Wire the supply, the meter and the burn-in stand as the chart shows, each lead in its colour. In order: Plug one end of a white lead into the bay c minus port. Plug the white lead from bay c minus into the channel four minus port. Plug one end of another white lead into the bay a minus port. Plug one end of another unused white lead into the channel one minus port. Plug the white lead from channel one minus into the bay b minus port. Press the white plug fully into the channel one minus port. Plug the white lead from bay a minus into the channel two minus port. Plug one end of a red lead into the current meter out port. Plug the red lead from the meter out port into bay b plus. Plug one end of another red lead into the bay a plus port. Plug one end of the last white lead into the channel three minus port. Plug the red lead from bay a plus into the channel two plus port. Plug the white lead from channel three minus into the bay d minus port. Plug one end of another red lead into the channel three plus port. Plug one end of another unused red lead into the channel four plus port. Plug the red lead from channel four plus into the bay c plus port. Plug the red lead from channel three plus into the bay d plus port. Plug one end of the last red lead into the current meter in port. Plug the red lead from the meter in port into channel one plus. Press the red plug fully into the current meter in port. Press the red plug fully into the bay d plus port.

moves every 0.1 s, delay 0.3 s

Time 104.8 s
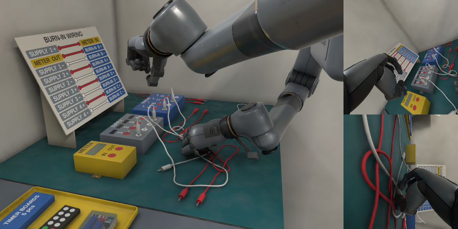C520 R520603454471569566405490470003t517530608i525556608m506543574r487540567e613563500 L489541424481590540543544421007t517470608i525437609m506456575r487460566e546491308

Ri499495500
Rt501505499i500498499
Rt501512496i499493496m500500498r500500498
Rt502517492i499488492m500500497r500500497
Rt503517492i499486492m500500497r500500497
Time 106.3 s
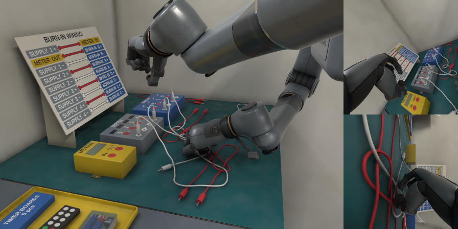C520 R520603454472569566405490470000t515533608i525555609m506544566r487541558e613563500 L489541425481590540543544421007t517470608i525437609m506456575r487460566e546491308

R500496500t503508496i499493495r500501499
Rr500501499
hold
Rt503508497
R501502502498500503500
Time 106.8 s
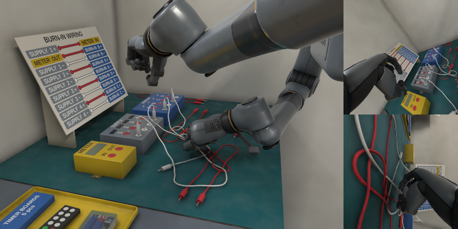C520 R521600455472569566405491470000t515533608i525554609m506545564r486542557e614563500 L489541425481590539543544421007t517470608i525437609m506456575r487460566e546491308

R502505504497500506500
R502508505497500507500
R501509505498500506500
R500509503498500504500
R500509501
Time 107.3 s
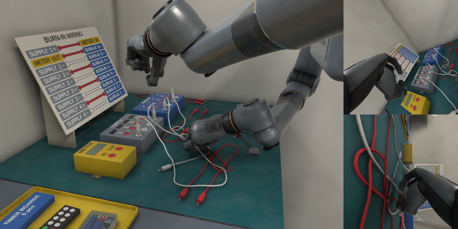C520 R521601456468570565406485470000t516533608i525554609m506545564r486543556e616563503 L489541425481590540543544421007t517470608i525437609m506456575r487460566e546491308

R501510501t502509496i499491495
R500511501t503511496i499490495
Rt503512495i499488494
Rt504514494i499487493
R500508501t504516493i499486492
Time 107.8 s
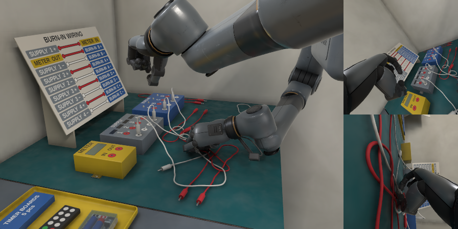C520 R521604457464569563407478471000t515533608i525554609m506545564r486543556e616562503 L490541425481590540543544421007t517470608i525437609m506456575r487460566e546491308

R501503501t504517492i499485491e498499503
R501496500
R500490500
R500490500t504515493
Rt504511495i499490494m500501499
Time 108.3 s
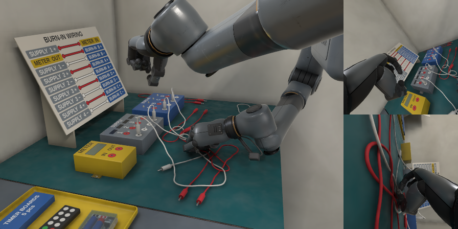C520 R521603457465570562407479471000t515533608i525554610m506545564r486543556e616562504 L489541425481590540543544421007t517470608i525437609m506456575r487460566e546491308

R500499500t503509496i499492495
hold
hold
hold
R500506500
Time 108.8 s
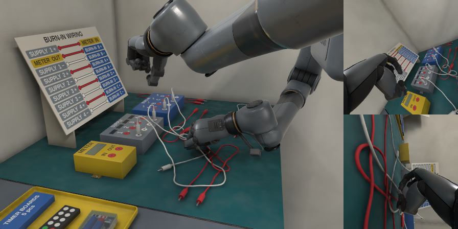C520 R521601457465569563407480471000t515533608i525554610m506546563r486543556e616562504 L489541425481590539543544421007t517470608i525437609m506456575r487460566e546491308

R500511501
R500511501
R500508500
Rt503510496i499491495m500499501
Rt503512495i499489494
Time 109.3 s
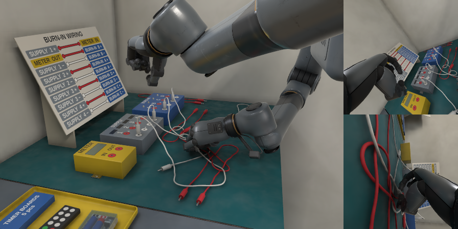C520 R521603457465569563407480470000t515533608i525554610m506546563r486543556e616562504 L489541425481590539543544421007t517470608i525437609m506456575r487460566e546491308

Rt504513494i499488493
Rt504515493i499487492
hold
R501502500t504511495i500492494m500500502r500499503
R501498501t503503498i500501498m500499507r500497506
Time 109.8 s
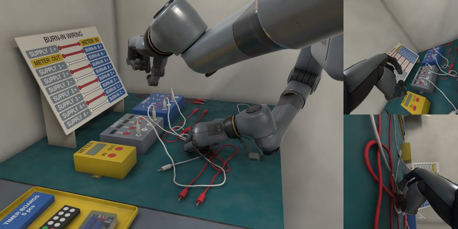C520 R521603457465569563407479471000t515533608i525554609m506545564r486543556e616562504 L489541425481590539543544421007t517470608i525437609m506456575r487460566e546491308

R501496502t502497499i501508499r500500507
R501495501t502496500i501509500m500500506r500499508
R501495500i501508500m500500506
R500493500i500503500m500500504
R500484500
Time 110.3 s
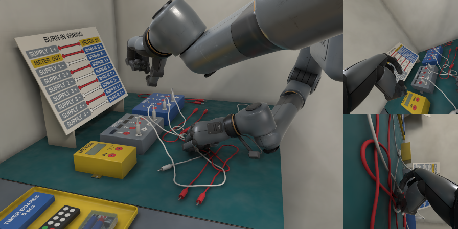C520 R521602457465570563407480470004t517531607i525561608m506544571r487541564e616562504 L489541425481590539543544421007t517470608i525437609m506456575r487460566e546491308

R500476500501499499500
R501475499i500499501e498499503
R501479500500500499500e497499502
R501487500
R500495500
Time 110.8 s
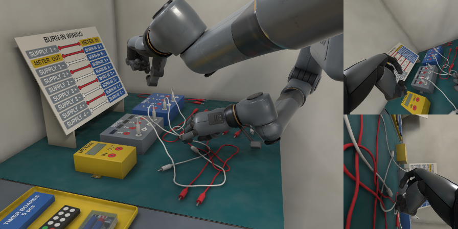C520 R521593457465569563407481470008t518529608i525564609m506544575r487540567e617562505 L489541425481590539543544421007t517470608i525437609m506456575r487460566e546491308

hold
hold
hold
R497507502501501498500
R495516503502503496500
R492525504503505495500
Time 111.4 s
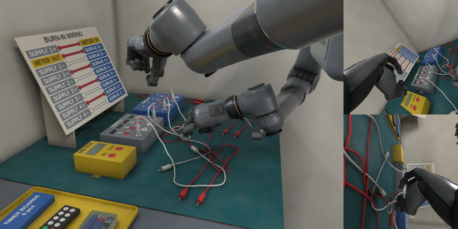C520 R521590457466570563406481470008t518529608i525563609m506544575r487540567e616561505 L489541425481590539543544421007t517470608i525437609m506456575r487460566e546491308

R491529504503505494500
R494525503
R498518502
R501511501500500500500
R501507500
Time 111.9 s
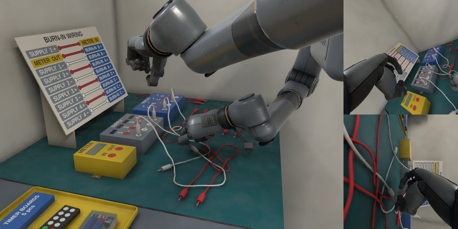C520 R518601459476569568404490475008t518529608i525563609m506544575r487540567e612563500 L489541425481590539543544421007t517470608i525437609m506456575r487460566e546491308

R501507500500500499500t500501500
hold
hold
R501505500t500499500i499496500
R502504500
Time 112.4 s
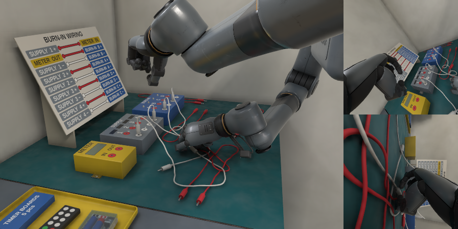C520 R518604459475569568404489476008t517529608i525563609m506544575r487540567e612563500 L490541425481590539543544421007t517470608i525437609m506456575r487460566e546491308

Ri499495500
R502504500i500496500
Ri500496501
Ri500496501
Ri500495500
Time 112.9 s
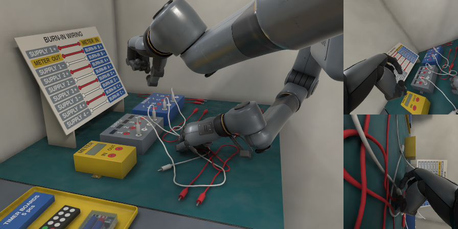C520 R517604459476569568404490476007t517528608i525560608m506544575r487540567e612564500 L489541425481590540543544421007t517470608i525437609m506456575r487460566e546491308

R502504501i500495500
Ri499495500
Ri500495500
Ri500495500
Ri500496500
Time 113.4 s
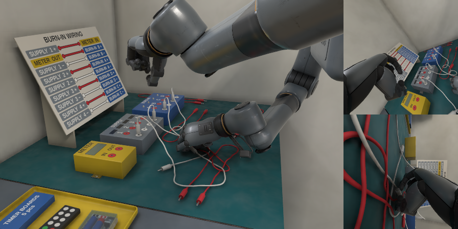C520 R517604459476569568404490476005t517528608i525555609m506544575r487540567e612564499 L489541425481590540543544421007t517470608i525437609m506456575r487460566e546491308

Rt501504499i500498499
Rt501510497i499493496m500500498r500500497
Rt502515494i499488492m500500497
Rt503516493i499486491m500500497r500500497
Rt503516493i499485490m500500497r500500497
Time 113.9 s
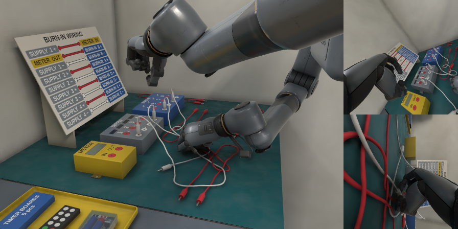C520 R517604459476569568404490476002t517529608i524552608m506544575r487540567e612564499 L489541425481590540543544421007t517470608i525437609m506456575r487460566e546491308

Rm500500497r500500497
Rm500500497r500500497
Rm500500497r500500497
hold
Rm500500497r500501497
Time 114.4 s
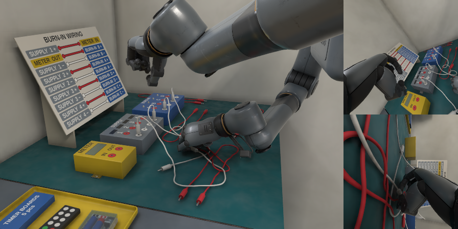C520 R517603459476569568404490476000t515532607i524552609m506544570r487540562e612564499 L489541425481590540543544421007t517470608i525437609m506456575r487460566e546491308

R502502502
R502498502
R502492501m500501498r500501499
R500486500t505513494i499487491e498499503
R500487500t504509496i499491494m500501498r500501499e497499503
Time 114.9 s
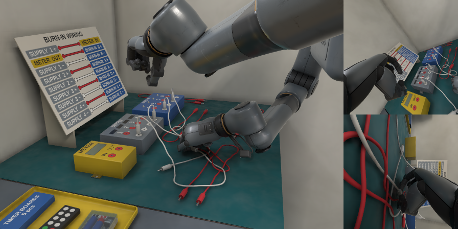C520 R518603459476569568403490476000t515532607i524552609m506544565r487541557e613564500 L489541425481590540543544421007t517470608i525437609m506456575r487460566e546491308

Rt504506498i500493496
hold
hold
hold
R497503498499500503500
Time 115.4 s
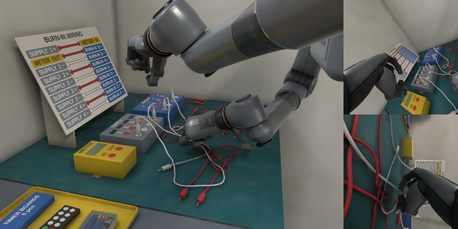C520 R518599459476569568403491476000t515532607i524552609m506545563r486543556e612563501 L489541425481590540543544421007t517470608i525437609m506456575r487460566e546491308

R495507497497500506500
R495510497497500507500
R496512498498500506500
R498511498
R499509499499500501500
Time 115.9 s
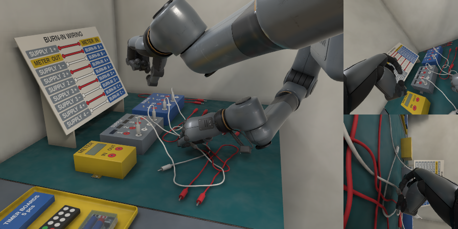C520 R516601458472569566404485476001t516531607i524552609m506545563r486543556e612563500 L489541425481590539543544421007t517470608i525437609m506456575r487460566e546491308

R500510500t502509497i499491495
R501511500t503511496i499490494
R501511500t503512496i499488494
Rt504514495i499487493
R501507499t504515494i499486491
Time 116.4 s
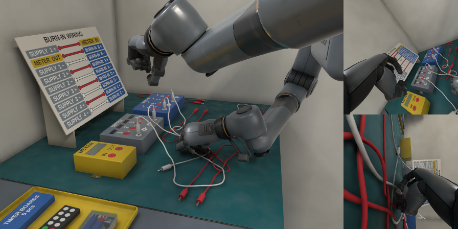C520 R515604458469569565405479477000t515531607i524551608m506545563r486543556e612563500 L490541425481590539543544421007t517470608i525437609m506456575r487460566e546491308

R502503499t505516493i499486490
R501496499
R501490499i499485490
R501489501t505513495i499487491
R501495501t504508498i499491494
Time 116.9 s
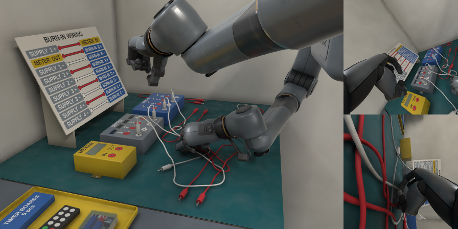C520 R515603458469570565405480477000t514533606i524551609m506545563r486543556e612564500 L489541425481590539543544421007t517470608i525437609m506456575r487460566e546491308

Rt505506498i500493495
hold
hold
hold
R501506500
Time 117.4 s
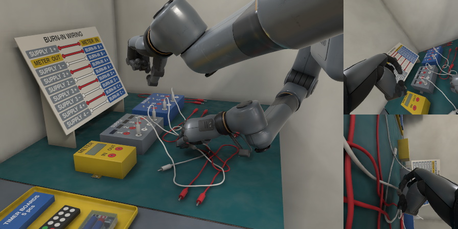C520 R516600458470569565405480477000t514533607i524551610m506545563r486543556e612563500 L489541425481590539543544421007t517470608i525437609m506456575r487460566e546491308

R500512500
R500511500
R500507500
R501506501t503509497i499490494
Rt504511496i499489493
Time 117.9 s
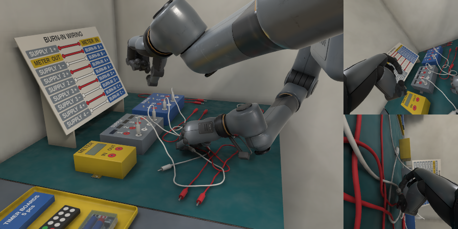C520 R515603458469569565405480477000t515532607i524551609m506545563r486543556e612564500 L489541425481590539543544421007t517470608i525437609m506456575r487460566e546491308

Rt504512496i499488492
R501506501t505514495i499486491
hold
R501502501t504510497i499492494m500499503r500499502
R501498501t503502500i500503498m500498507r500499505
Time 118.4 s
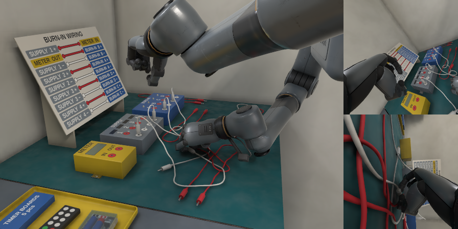C520 R515603458469569565405479477000t514533606i524551609m506545563r486543556e612564500 L489541425481590540543544421007t517470608i525437609m506456575r487460566e546491308

R500497501t503497501i501511499m500501508r500498509
R500496501t503496501i501511500m500501507r500499508
R500495500t502495501i501510501m500500506e497498503
R501493500t500498500i500503500r500500502
R500484500
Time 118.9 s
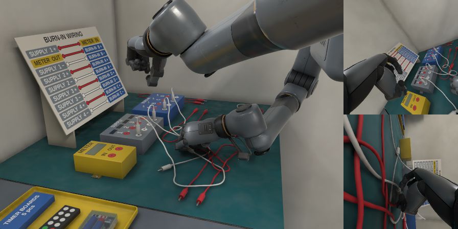C520 R515603458470570565405480477002t517533607i525558608m506544570r487541563e612564500 L489541425481590539543544421007t517470608i525437609m506456575r487460566e546491308

R500476500i500499500
R501474500500499499500
R501479500
R500487500
R500495500
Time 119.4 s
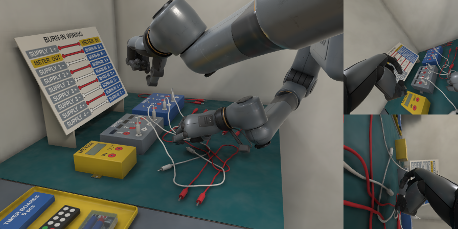C520 R516594458470570565405480476007t517530607i525563609m506544575r487540566e612563501 L489541425481590539543544421007t517470608i525437609m506456575r487460566e546491308

hold
hold
hold
R500508500501497498500
R499517500502494496500
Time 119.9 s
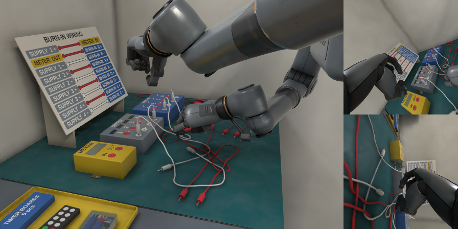C520 R516590458470570565405481476007t517530607i525563609m506544575r487540566e612563501 L489541425481590539543544421007t517470608i525437609m506456575r487460566e546491308

R498524501503492495500
R498528501503491494500e497496511
R500525501502493496500
R500518500
R500511500
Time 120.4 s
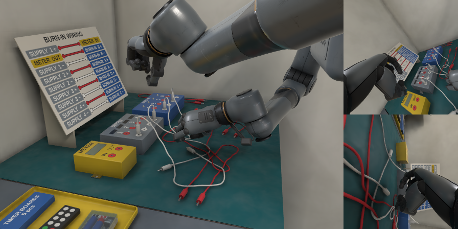C520 R515598458468569565407488466007t517530607i525563609m506544575r487540566e611562504 L489541425481590539543544421007t517470608i525437609m506456575r487460566e546491308

R500506500 L500500500
R501506500
hold
hold
Ri500501502
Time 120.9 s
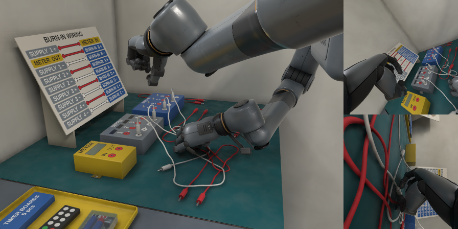C520 R515604458466569564408489462007t517530607i525562608m506544575r487540566e611561505 L489541425481590539543544421007t517470608i525437609m506456575r487460566e546491308

Rt501499501i500499502
R504505498i500497501
R505504497t500499500i499496501
Ri500495501
R503504499
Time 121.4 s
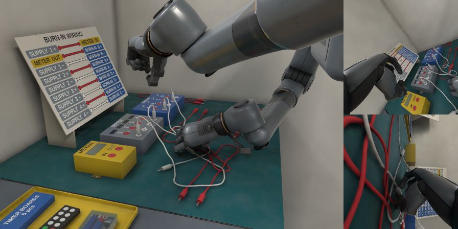C520 R515604458466569564408489462007t517529608i525562608m506544575r487540566e611562505 L489541425481590539543544421007t517470608i525437609m506456575r487460566e546491308

Ri500495500
Ri499495500
Ri499495500
Ri499495500
Ri499495500
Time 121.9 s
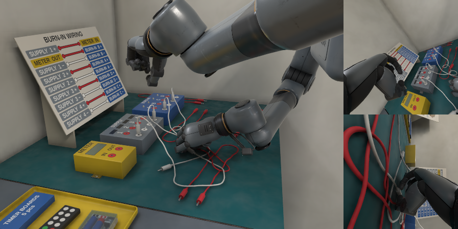C520 R515604457466569564408489462005t517529608i525557609m506544575r487540566e611562504 L489541425481590540543544421007t517470608i525437609m506456575r487460566e546491308

Ri499495500
Ri500499500
Rt501507498i500495497m500500498r500500499
Rt501513495i499490493m500500497r500500497
Rt502516493i499486491m500500497
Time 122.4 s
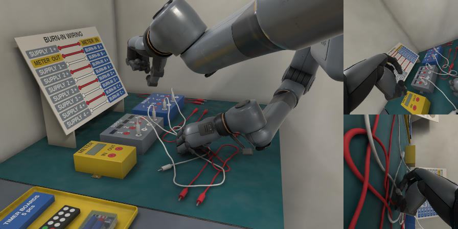C520 R515603457466569563408489462003t517528608i524552609m506544575r487540566e611562504 L489541425481590540543544421007t517470608i525437609m506456575r487460566e546491308

Rt503515493m500500497r500500497
R502505502t503516493i499485491m500500497r500500497
Rm500500497r500500497
Rm500500497r500500497
hold
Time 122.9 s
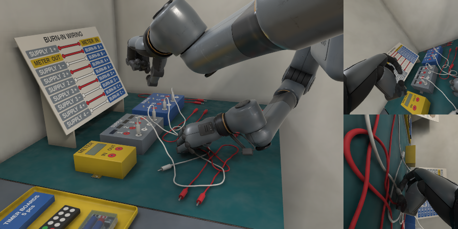C520 R515604457466569564408489462001t516531607i524553609m506544571r487541563e612562504 L489541425481590540543544421007t517470608i525437609m506456575r487460566e546491308

R502504502t504516492m500500497r500501497
R502500502
R502496502m500500497r500501498
R501490502
R500486500t504512494i499489492m500501498r500501499
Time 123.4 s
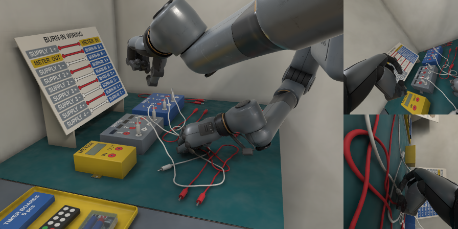C520 R516603457466569563408490462001t515531608i524552609m506544567r487541558e612562504 L489541425481590540543544421007t517470608i525437609m506456575r487460566e546491308

R500490500t503508496i499493495
Rm500501499r500501499
hold
hold
R500503500498500503500
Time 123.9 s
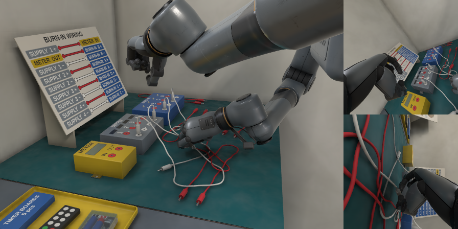C520 R516599457466569564408490462001t516531608i524552609m506545564r486543557e612562505 L489541425481590540543544421007t517470608i525437609m506456575r487460566e546491308

R501507500497500505500
R501510500497500506500
R500511500497500505500
R500511501
R500510501499499501500
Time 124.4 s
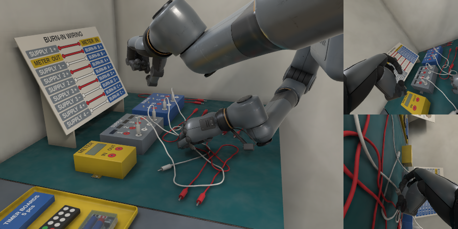C520 R516601457463569562408485463001t516531608i524552609m506545563r486543556e614561506 L489541425481590539543544421007t517470608i525437609m506456575r487460566e546491308

R501510501t503510496i499491495
R501511501t503512496i499489495
Rt503513495i499488494
Rt504515494i499487493
R501508501t504516493i499486492
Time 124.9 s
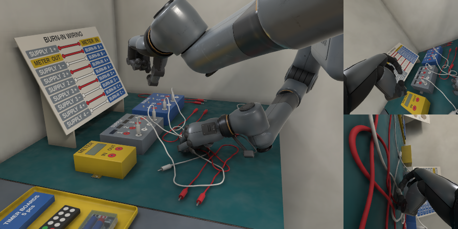C520 R516604457459569560410479463002t515531608i524552608m506545563r486543556e614561506 L490541425481590540543544421007t517470608i525437609m506456575r487460566e546491308

R501503501t505518492i499485491e498499502
R501496500i499485490e498499502
R501490500i499484489e499499502
R500490500t505516492i499485490
R500495500t504512495i499489493
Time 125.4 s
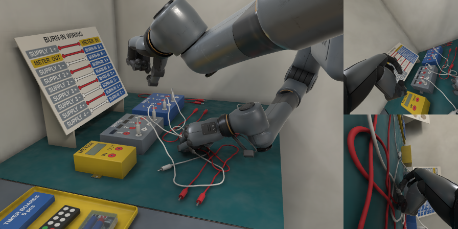C520 R516603457460570559409480463001t514531608i524552609m506545563r486543556e614561507 L489541425481590539543544421007t517470608i525437609m506456575r487460566e546491308

Rt503510496i499491495
hold
R500501500
R500506500
R500511500
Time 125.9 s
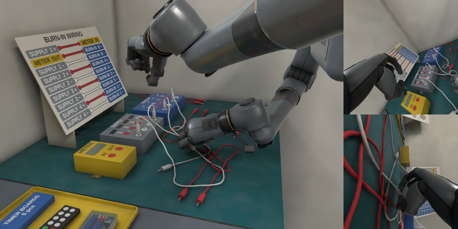C520 R516601457460569560409480462001t515531609i524551610m506545563r486543556e614561507 L489541425481590539543544421007t517470608i525437609m506456575r487460566e546491308

R500511500
R500508500
Rt504511495i499491494
Rt504513495i499489493
Rt504515494i499488492
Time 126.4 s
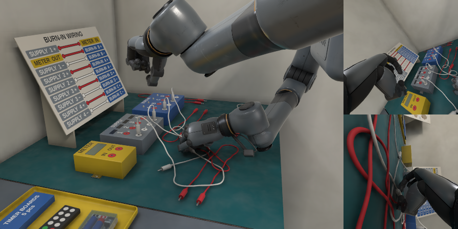C520 R516603457460569560410480462001t515530609i524551610m506545563r486543556e614561506 L489541425481590539543544421007t517470608i525437609m506456575r487460566e546491308

Rt505516493i499487491
R501506501t505517492i499486490
R501502501t504513494i499492493m500499503r500499503
R501498502t503505497i500503497m500498507r500497506
R501496502t503500499i501511499m500500506r500500507
R501495501t502498500i501511500m500499508r500499508
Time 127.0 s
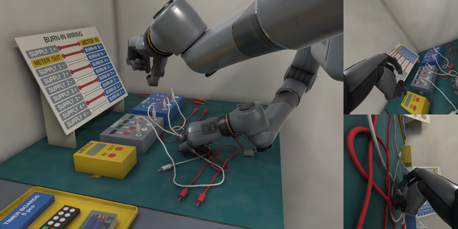C520 R516603457460569560410480462001t515530609i524551610m506545563r486543556e614561507 L489541425481590539543544421007t517470608i525437609m506456575r487460566e546491308

R501495500i501510501m500500506
R500493500t500498500i500503500
R500484500
R500475500
R500474500500501500500i500499500
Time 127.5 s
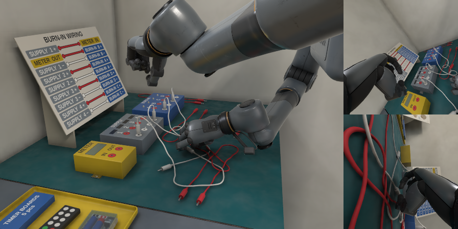C520 R516601458460570560409480462007t517530608i526564609m506543574r487540567e614561507 L489541425481590539543544421007t517470608i525437609m506456575r487460566e546491308

R501479500
R501488499
R500495500
hold
hold
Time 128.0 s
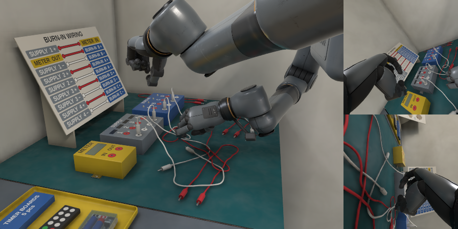C520 R516590458461570560409480463008t517529607i525563609m506544575r487540567e615561507 L489541425481590539543544421007t517470608i525437609m506456575r487460566e546491308

hold
R501508498500499500500e498499503
R501516496500497500500
R502523495500496500500
R502527496500497500500
